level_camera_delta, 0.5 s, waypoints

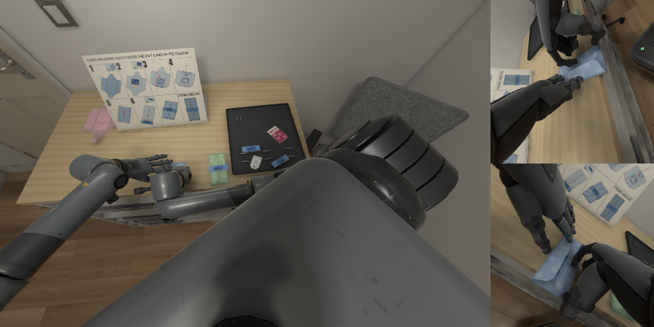R -251 657 236, -6 98 -17, -7 17 98, 33, tips 17 12 111, 27 80 111, 6 44 75, -13 40 66. L -397 638 267, -37 92 10, -77 -25 -59, 46, tips 71 -87 87, 33 -144 94, 6 -157 97, -22 -148 93. Base. Camera 1528, 0 89 45, 100 0 0

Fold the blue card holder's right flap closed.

R500502500499500500501t500499500i500503502m500500499r500500500 L503500526496545500501i500498498m500500500r500501500 B500500500
